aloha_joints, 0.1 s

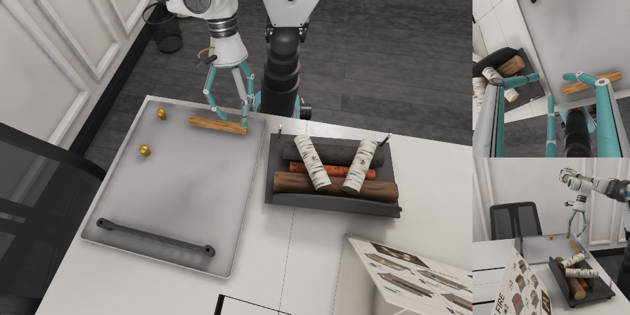R joints 119 58 -104 139 -96 75 54, 399 -130 158, 32 11 -94, -82 -46 -33, 58, tips 0 -35 200, 30 18 199, -30 17 200. Torso joints 261. Base. Camera 792 -65 694, -45 -10 -89, -9 99 -7
[2.084, 1.007, -1.811, 2.432, -1.669, 1.317, 0.944, 0.33, 0.000, -0.035, 0.200, 0.030, 0.018, 0.199, -0.030, 0.017, 0.200, 0.261, 0.000, 0.000, 0.000]

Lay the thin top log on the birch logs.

[2.078, 1.116, -1.837, 2.461, -1.585, 1.383, 1.190, 0.33, 0.000, -0.035, 0.199, 0.031, 0.018, 0.199, -0.031, 0.018, 0.199, 0.260, 0.000, 0.000, 0.000]
